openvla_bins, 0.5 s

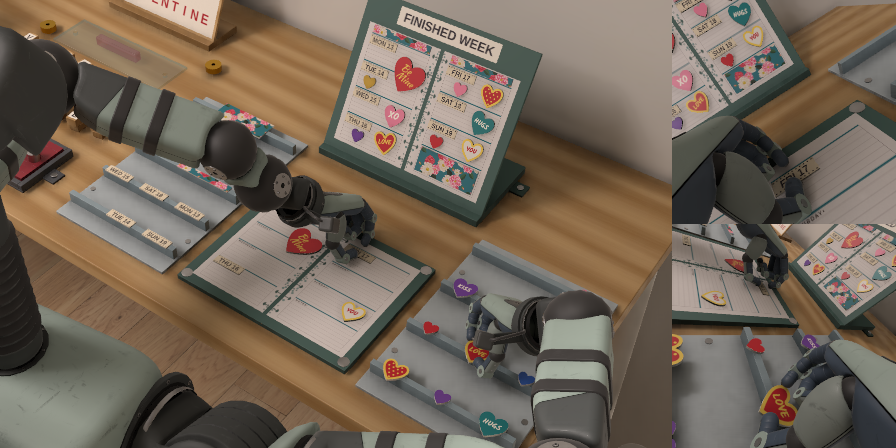R 164 153 1267, -37 68 63, -9 -70 71, 18, tips 13 16 91, 14 57 92, 6 36 61, -8 34 55. L 32 38 1403, 31 81 50, -58 58 -58, 7, tips 14 -25 91, 15 -53 92, 5 -36 61, -8 -34 55. Base. Camera 1011, 0 -71 -70

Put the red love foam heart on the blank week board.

128 128 127 128 128 128 49 128 128 128 128 128 128 128 128 126 128 129 126 131 124 128 131 127 124 22 128 128 128 128 128 128 128 128 129 128 128 128 128 128 128
